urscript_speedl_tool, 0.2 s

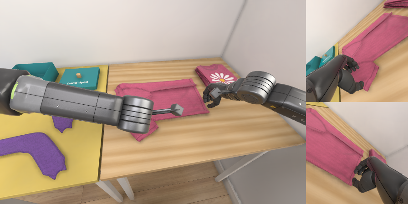R 254 422 392, -1 100 7, -18 -7 98, 15, tips 16 35 122, 21 64 124, 4 67 124, -13 69 122, -28 71 109. L -33 419 280, 0 100 1, 17 1 -99, 41, tips 15 -19 124, 21 -75 125, 4 -75 125, -13 -76 122, -28 -77 109. Base. Camera 477, 2 73 68, 100 -3 0

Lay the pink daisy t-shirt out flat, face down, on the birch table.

speedl(in_tool([0.000, -0.016, 0.055, -0.04, 0.00, 0.00]), a=5) # right
rq_move(182) # right
set_thumb([-0.006, -0.047, 0.016]) # right
set_index([0.000, 0.022, 0.008]) # right
set_middle([0.000, 0.006, 0.005]) # right
set_ring([0.000, 0.000, 0.000]) # right
set_little([0.000, 0.000, 0.000]) # right
speedl(in_tool([0.000, 0.000, 0.067, 0.00, 0.00, 0.00]), a=5) # left
rq_move(145) # left
set_thumb([0.000, 0.000, 0.000]) # left
set_index([0.000, 0.000, 0.000]) # left
set_middle([0.000, 0.000, 0.000]) # left
set_ring([0.000, 0.000, 0.000]) # left
set_little([0.000, 0.000, 0.000]) # left
set_base([0.000, 0.000, 0.00])
